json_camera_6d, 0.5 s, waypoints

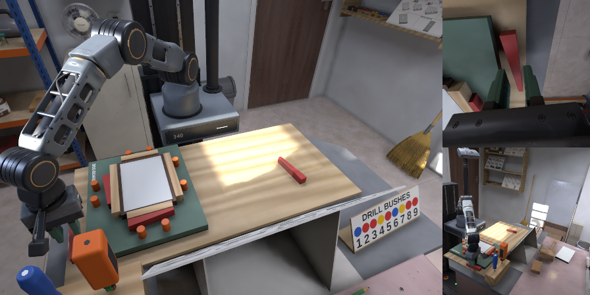R -343 184 569, -1 78 63, -88 29 -37, 24. Base. Camera 1420, 1 -78 -63
{"arm": {"position": [-0.343, 0.184, 0.569], "rotation": [0.468, 0.559, -0.684, -0.884, 0.288, -0.369], "gripper": 0.024}, "base": [0.000, 0.000, 0.000]}

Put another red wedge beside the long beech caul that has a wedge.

{"arm": {"position": [-0.342, 0.210, 0.590], "rotation": [0.468, 0.558, -0.685, -0.884, 0.288, -0.370], "gripper": 0.010}, "base": [0.000, 0.000, 0.000]}
